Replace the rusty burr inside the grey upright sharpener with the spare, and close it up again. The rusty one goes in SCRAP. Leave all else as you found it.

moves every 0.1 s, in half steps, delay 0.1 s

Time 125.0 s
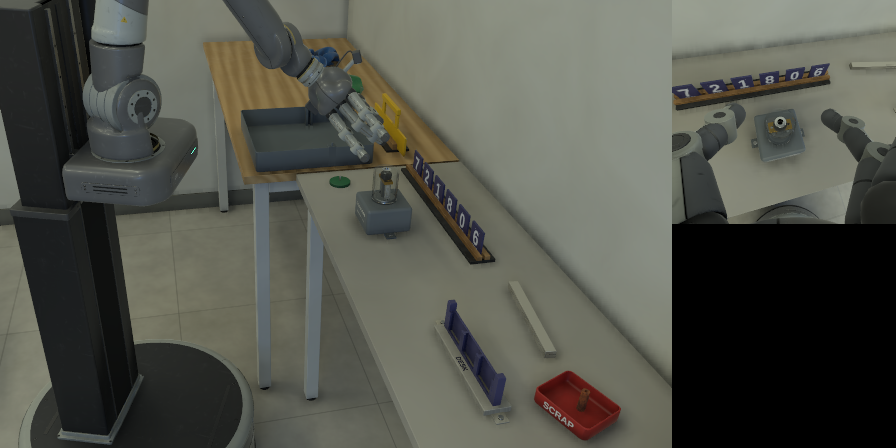C531 R527647600578562498500498400084t500445676i530625657m500553678r470625657e412529580

done
